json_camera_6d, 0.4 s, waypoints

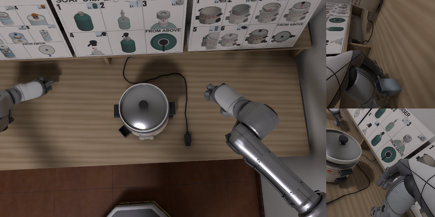R 179 -14 969, 1 15 99, -59 -80 13, 48, tips 13 19 134, 25 83 135, 7 83 135, -11 43 71. L -515 -101 1217, -13 -39 91, -98 21 -5, 29, tips 15 -30 133, 25 -74 135, 7 -75 135, -11 -44 69. Base. Camera 2018, 0 -21 -98
{"right": {"position": [0.179, -0.014, 0.969], "rotation": [-0.810, 0.581, -0.085, -0.587, -0.800, 0.128], "gripper": 0.048, "thumb": [0.013, 0.019, 0.134], "index": [0.025, 0.083, 0.135], "middle": [0.007, 0.083, 0.135], "ring": [-0.011, 0.043, 0.071]}, "left": {"position": [-0.515, -0.101, 1.217], "rotation": [0.167, 0.896, 0.412, -0.977, 0.206, -0.053], "gripper": 0.029, "thumb": [0.015, -0.030, 0.133], "index": [0.025, -0.074, 0.135], "middle": [0.007, -0.075, 0.135], "ring": [-0.011, -0.044, 0.069]}, "base": [0.000, 0.000, 0.000]}

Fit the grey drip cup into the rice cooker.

{"right": {"position": [0.179, -0.014, 0.969], "rotation": [-0.810, 0.581, -0.084, -0.587, -0.799, 0.129], "gripper": 0.048, "thumb": [0.013, 0.019, 0.134], "index": [0.026, 0.083, 0.135], "middle": [0.007, 0.084, 0.135], "ring": [-0.011, 0.043, 0.072]}, "left": {"position": [-0.508, -0.098, 1.191], "rotation": [0.145, 0.897, 0.418, -0.982, 0.181, -0.047], "gripper": 0.014, "thumb": [0.017, -0.057, 0.123], "index": [0.023, -0.058, 0.131], "middle": [0.006, -0.060, 0.130], "ring": [-0.011, -0.044, 0.064]}, "base": [0.000, 0.000, 0.000]}
